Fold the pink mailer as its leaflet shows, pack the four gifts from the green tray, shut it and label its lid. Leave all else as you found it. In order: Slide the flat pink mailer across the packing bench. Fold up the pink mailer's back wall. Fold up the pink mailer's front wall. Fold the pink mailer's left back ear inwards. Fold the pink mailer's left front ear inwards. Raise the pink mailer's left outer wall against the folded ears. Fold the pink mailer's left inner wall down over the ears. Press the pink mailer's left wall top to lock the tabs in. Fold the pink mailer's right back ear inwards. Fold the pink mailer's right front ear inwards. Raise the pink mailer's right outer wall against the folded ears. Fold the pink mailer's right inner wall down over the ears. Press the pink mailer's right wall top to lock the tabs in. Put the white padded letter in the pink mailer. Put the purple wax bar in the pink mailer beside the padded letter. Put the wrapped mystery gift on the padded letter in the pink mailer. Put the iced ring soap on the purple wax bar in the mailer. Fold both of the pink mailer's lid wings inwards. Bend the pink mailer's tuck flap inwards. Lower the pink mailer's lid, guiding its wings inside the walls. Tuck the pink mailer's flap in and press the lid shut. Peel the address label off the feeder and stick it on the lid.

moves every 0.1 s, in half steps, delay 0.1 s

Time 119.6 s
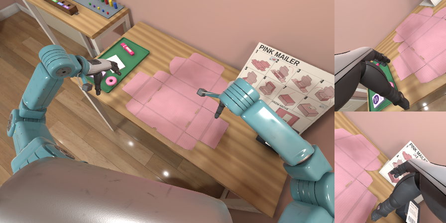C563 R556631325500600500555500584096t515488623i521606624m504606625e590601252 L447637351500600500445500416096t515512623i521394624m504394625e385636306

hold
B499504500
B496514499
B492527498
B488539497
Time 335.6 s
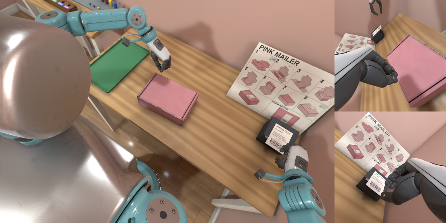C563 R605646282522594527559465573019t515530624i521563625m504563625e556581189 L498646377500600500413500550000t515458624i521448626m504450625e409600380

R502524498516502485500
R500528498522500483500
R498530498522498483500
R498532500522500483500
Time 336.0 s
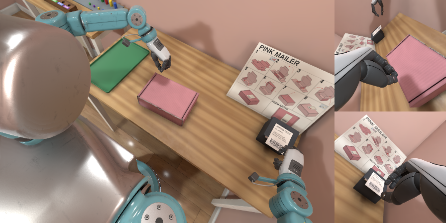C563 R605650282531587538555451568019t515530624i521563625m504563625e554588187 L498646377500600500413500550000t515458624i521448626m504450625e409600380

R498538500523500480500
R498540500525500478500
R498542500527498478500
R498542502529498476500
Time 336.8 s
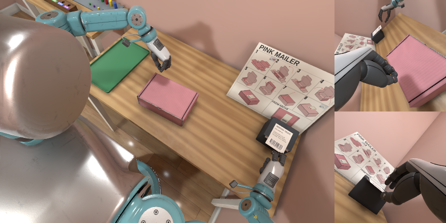C563 R608666286553553566533415542019t515530624i521563625m504563625e569599215 L498646377500600500413500550000t515458624i521448626m504450625e409600380

R535512543509502493500e504540542
R534504537e502524526
R524500527e500512512
hold
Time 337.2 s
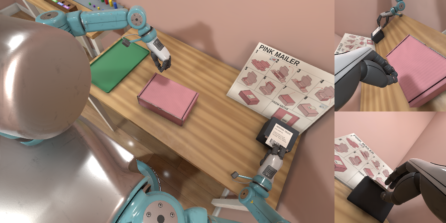C563 R614668295555547569529412536019t515530624i521563625m504563625e570605222 L498646377500600500413500550000t515458624i521448626m504450625e409600380

hold
Rt500501500m500499500
Rt500505500i500496500m500495500
hold
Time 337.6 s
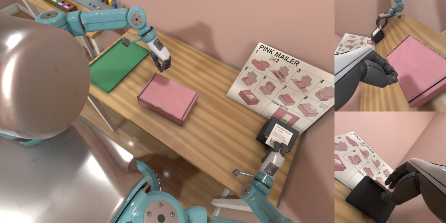C563 R615668295556547569530412536018t515530624i521563625m504563625e570605222 L498646377500600500413500550000t515458624i521448626m504450625e409600380

Rt500505500i500496500m500495500
Rt500504500i500495500m500495500
Rt500504500m500495500
Rt500504500i500495500m500495500
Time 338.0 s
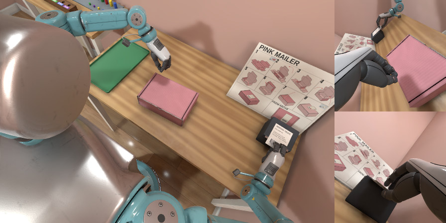C563 R615668295556547569530412536006t515536624i521557625m504556625e570605222 L498646377500600500413500550000t515458624i521448626m504450625e409600380

Rt500504500i500495500m500495500
Rt500501500i500495500m501500500
Rt500504499i499498499m500498499
Rt501510497i499496498m500497498
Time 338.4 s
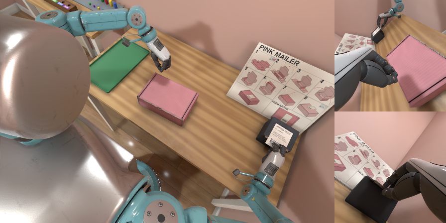C563 R615668295556547569530412536001t515537625i522553626m504554626e570605222 L498646377500600500413500550000t515458624i521448626m504450625e409600380

Rt501514494i499494496m500495497
Rt501512495
R500488498t501512496i499492497m501493497
R495468497e494482462
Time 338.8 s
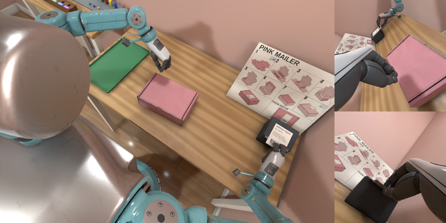C563 R615667295556547569529412536000t515541623i521554625m504554625e570605221 L498646377500600500413500550000t515458624i521448626m504450625e409600380

R493444491t501510497e489470441
R487424484i500492497e483460428
R487414484
R488414486
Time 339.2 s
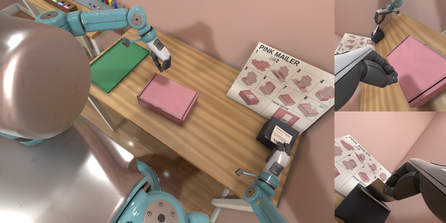C563 R613654293556547568530412537000t515542624i521553625m505552625e567597207 L498646377500600500413500550000t515458624i521448626m504450625e409600380

R492438489
R495472495
hold
hold
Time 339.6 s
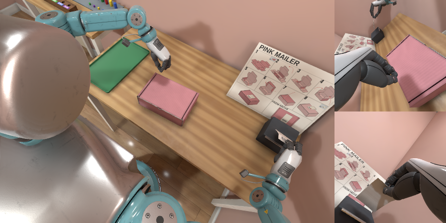C563 R612644291556547568530412537000t515542624i521553625m505552625e564593201 L498646377500600500413500550000t515458624i521448626m504450625e409600380

hold
R461500522500498500500
R422498544500496500500
R405496554500496500500
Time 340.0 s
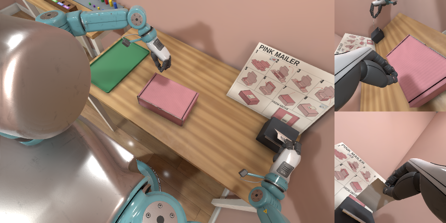C563 R606644294555547569529412537000t515542624i521553625m505552625e565594202 L498646377500600500413500550000t515458624i521448626m504450625e409600380

R407498554500496500500
R405500554500496500500
R405498552500494500500
R405498552e518524556
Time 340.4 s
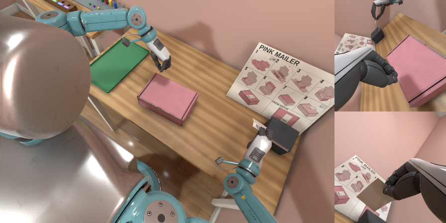C563 R586644306553547571528412538000t515542624i521553625m505552625e567598209 L498646377500600500413500550000t515458624i521448626m504450625e409600380

R405498554500496500500
R405498554500494500500
R405498552500494500500
R407496554e505544586
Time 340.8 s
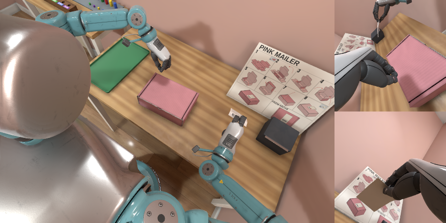C563 R565643317550547572527412539000t515542624i521553625m505552625e570606224 L498646377500600500413500550000t515458624i521448626m504450625e409600380

R407498554500496500500e500542595
R405498554500494500500e490546595
R405498552500494500500e480550594
R405498552e470550595
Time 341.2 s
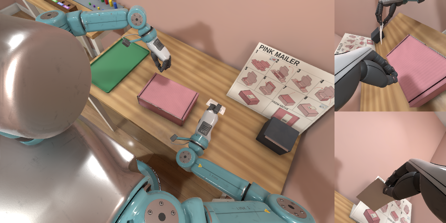C563 R545643328548547574526412539000t515542624i521553625m505552625e568616244 L498646377500600500413500550000t515458624i521448626m504450625e409600380

R405498554500496500500
R405498554500494500500e451558576
R405498552500494500500e440566561 L502502498
R406500550e434564556 L515506482
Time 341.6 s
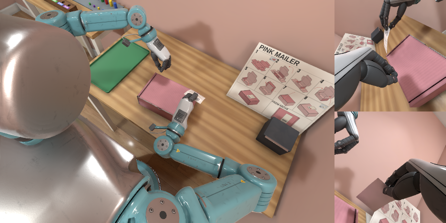C563 R524642340546547575524412540000t515542624i521553625m505552625e557628261 L498646377500600500413500550000t515458624i521448626m504450625e409600380

R412506547502496500500e430558549 L531510463
R436530532e442552521 L538512454
R461552512500496500500 L540512454
R479560495 L540512454
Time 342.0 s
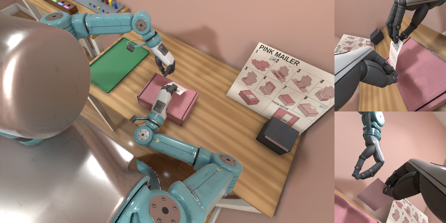C563 R508646348545547576524412540000t515542624i521553625m505552625e545639267 L504648370500600500413500550000t515458624i521448626m504450625e415601378

R488556488 L538514454
R494548487 L530522457
R494542489 L522530460
R495534493 L509542466
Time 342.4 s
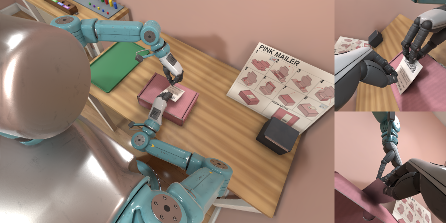C563 R506657345544546577523411540000t515542624i521553625m505552625e542643264 L512652360500600500413500550000t515458624i521448626m504450625e422603376

R497526494e494506501 L498550474e499520496
R499516496 L492548485
R500506500 L493540491
L497534494
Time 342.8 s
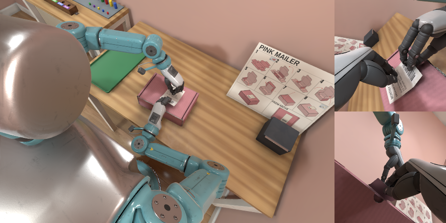C563 R505662344544547577523411540000t515542624i521553625m505552625e541644264 L512661356500600500413500550000t515458624i521448626m504450625e421608375

L500528498
L500518502t501495498i499504498m500501499
Lt501491497i499506498m500502499
L498514500t501490496i499507497m500503498
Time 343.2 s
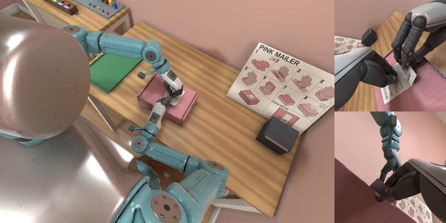C563 R505663345544547577523412541000t515541624i521552625m505552625e541644264 L512665355500600500413500550000t516458624i521448625m504451625e421609375

hold
hold
R500500500
hold
hold
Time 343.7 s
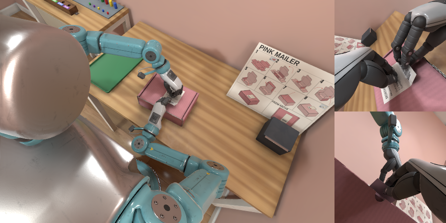C563 R505663345544547577523412541000t515541624i521552625m505552625e541644264 L512665355500600500413500550000t515458624i521449625m504452624e421609375

hold
R500500500
hold
hold
Li500506498
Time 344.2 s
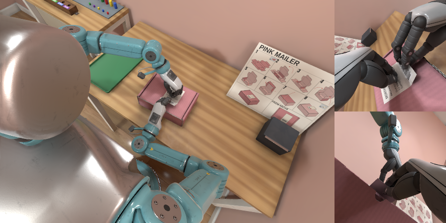C563 R505663345544547577523412541000t515541624i521552625m505552625e541644264 L512665355500600500413500550000t515458624i521449625m504452624e421609375

Rt501507497i500495498m500496498
Rt500502499i500499499m500499499
Rt500499500i500501500m500501500
Rt500499500i500502500m500502500
Rt500498500i500502500m500502500
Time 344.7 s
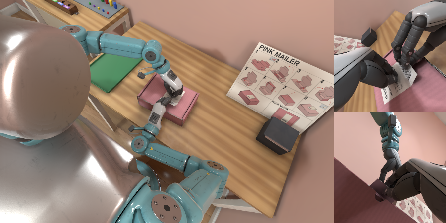C563 R505663345544547577523412540000t515540624i521553625m505553625e541644264 L512665355501600500413500550000t515458624i522449625m504452624e421609375

R502502502t500498500i500503500m500503500
Rt500496500i500504500m500504500
Rt500495500
hold
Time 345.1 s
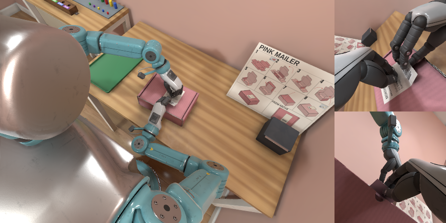C563 R505663345544547577523412540005t515537624i521557625m505557625e541644264 L512665355501600500413500550000t515457624i522449625m504452624e421609375

Rt501496500
R502500500t501497501
R497494494
R495490491 L498512500
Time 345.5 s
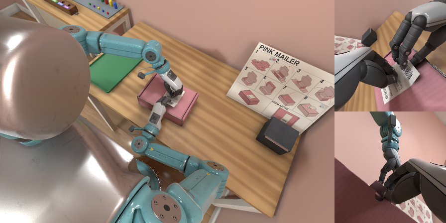C563 R505662344544547577523412541011t516532625i521558625m505558625e541644263 L512665355501600500413500550000t515457624i522450625m504452624e421609375

R492490489t500502500
R492492489t500504499
R493494491t499506498 L498512502
Rt499507498
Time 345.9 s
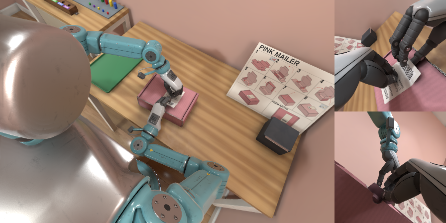C563 R504661343544547577523411540013t516530625i521558625m505558625e541644263 L512665355501600500413501550000t515457624i522450625m504452624e421609375

Rt499508498 Lt501491497
Rt499508498
Rt500508498
Rt500507498
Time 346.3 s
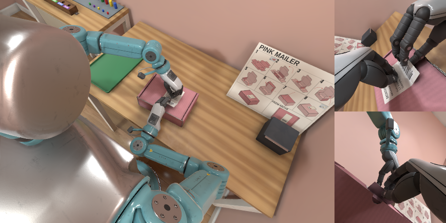C563 R504661343544547577523412541009t515534624i521558625m505558625e541644263 L512665355501600500413501550000t515457624i522449625m504452624e421609375

Rt500507498
Rt500506498
hold
R497498496t500501500m500501500
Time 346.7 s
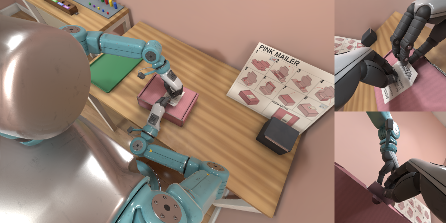C563 R504661342544547577523412540003t515539623i521558625m505558625e541644263 L512665355501600500413501550000t515457624i522449625m504452624e421609375

R497498496t500496501i500501500
Rt500495501m500501500
Rt500496501i500501501m500501500
hold
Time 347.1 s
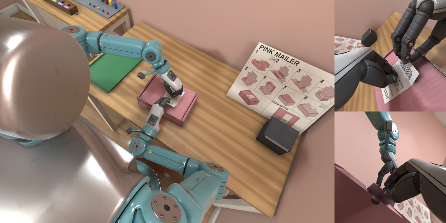C563 R503660342544547577523412541009t515535624i521559625m505559625e541645263 L512665355501600500413501550000t515457624i522449625m504452624e421609375

hold
hold
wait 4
R491494483e496508486 L501500506
R489484463500498500500e499514466 L503488510
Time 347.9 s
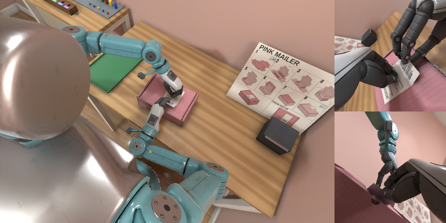C563 R503660341544547577523411540010t515534624i521559626m505559625e540645262 L512665355501600500413501550000t515457624i522449625m504452624e421609375

R514480447500488500500 L514488528
R550482440500478500500t500497500i500503500m500502500 L525496543
R576484442500474500500t500492500i500508500m500508500 L521510533
R588484451500474500500t500487500i500513500m500513500e592406412 L510518513
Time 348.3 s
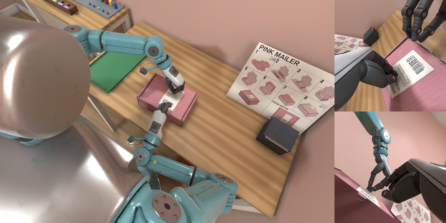C563 R508656330535547581519412543013t515533624i521561626m505561625e554638246 L515663361500600500413500550000t515457624i522449625m504452624e425609373

R593484460500478500500t500487500i500513500m500513500e577400416 L501514504
R596484468500482500500e556404415 L498510502
R599486471500484500500e538408416 L498500498
R597484474500484500500 L493490491
